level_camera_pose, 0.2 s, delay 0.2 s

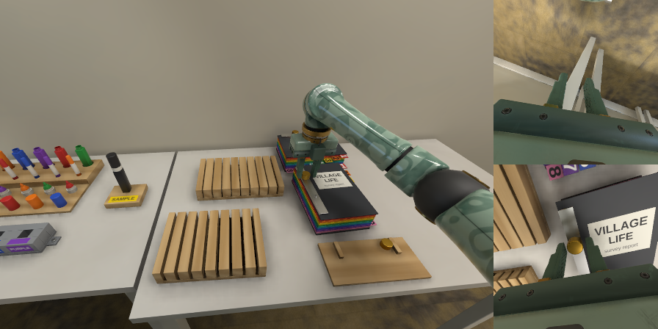R 173 395 480, 0 100 0, 99 0 11, 32. L -189 674 83, 18 96 24, -97 21 -13, 28. Base. Head -12 37. Camera 1336, 0 61 80, 100 0 0
R543599370500600500599500511032 L453668271518596524403521487028 B500500500 E500500

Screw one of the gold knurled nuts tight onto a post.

R543599370500600500567500574020
